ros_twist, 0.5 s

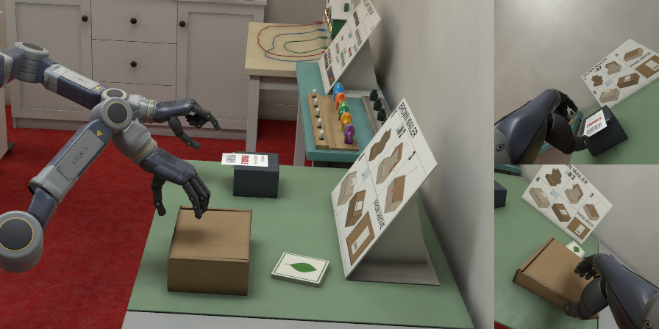R 594 -71 123, 11 0 -99, 99 -1 11, 60, tips 15 9 124, 20 84 125, 4 84 125, -12 85 122, -28 87 109. L 617 328 136, 73 0 -68, -68 0 -73, 35, tips 15 -12 124, 15 -81 125, 6 -43 74, -10 -40 66, -21 -39 60. Base. Camera 727 -1570 841, 0 93 -38, 100 2 5

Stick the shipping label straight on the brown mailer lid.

right_twist: {linear: {x: 0.000, y: 0.000, z: 0.000}, angular: {x: 0.00, y: 0.00, z: 0.00}}
right_gripper: {position: 0.060}
right_thumb: {thumb_x: 0.000, thumb_y: 0.000, thumb_z: 0.000}
right_index: {index_x: 0.000, index_y: 0.000, index_z: 0.000}
right_middle: {middle_x: 0.000, middle_y: 0.000, middle_z: 0.000}
right_ring: {ring_x: 0.000, ring_y: 0.000, ring_z: 0.000}
right_little: {little_x: 0.000, little_y: 0.000, little_z: 0.000}
left_twist: {linear: {x: 0.042, y: 0.000, z: -0.103}, angular: {x: 0.00, y: -0.27, z: 0.00}}
left_gripper: {position: 0.020}
left_thumb: {thumb_x: 0.001, thumb_y: -0.021, thumb_z: 0.000}
left_index: {index_x: 0.002, index_y: 0.026, index_z: -0.001}
left_middle: {middle_x: 0.000, middle_y: 0.000, middle_z: 0.000}
left_ring: {ring_x: 0.000, ring_y: 0.000, ring_z: 0.000}
left_little: {little_x: 0.000, little_y: 0.000, little_z: 0.000}
cmd_vel: {linear: {x: 0.000, y: 0.000}, angular: {z: 0.000}}
